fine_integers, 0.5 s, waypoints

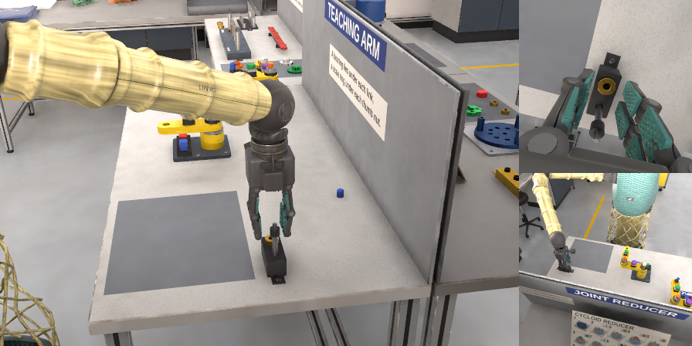R 812 -318 80, 0 0 -100, 100 3 0, 40. Base. Camera 699 -1199 652, 9 88 -47, 99 -12 -2
81183,-31796,7970,21881,22489,-13,4022,0,0,0

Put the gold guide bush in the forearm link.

81310,-31616,5452,21919,22471,-43,4023,60,1,2
